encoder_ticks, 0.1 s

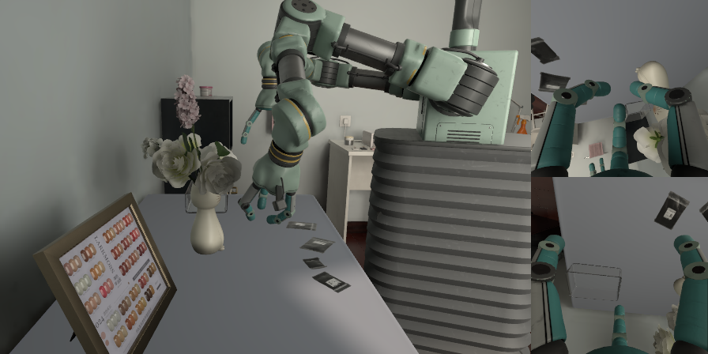R joints 97 9 -86 80 -125 119 122, 522 13 227, 0 0 -100, 0 100 0, 142, tips 0 -82 147, 71 41 147, -71 41 147. L joints 113 5 124 118 68 93 -94, 420 397 128, 37 -35 -86, 62 79 -5, 30, tips 0 24 146, 19 -11 145, -20 -11 145. Torso joints 301. Camera 187 1110 379, 29 -93 -23, -95 -31 2
3148,2145,1072,2958,630,3397,3435,142,0,-82,147,71,41,147,-71,41,147,3329,2099,3454,3387,2820,3111,979,30,0,24,146,19,-11,145,-20,-11,145,301

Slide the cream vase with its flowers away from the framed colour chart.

3147,2145,1072,2958,629,3397,3435,142,0,-82,147,71,41,147,-71,41,147,3259,2103,3568,3467,3105,3156,732,17,0,17,144,10,-6,142,-11,-6,142,301
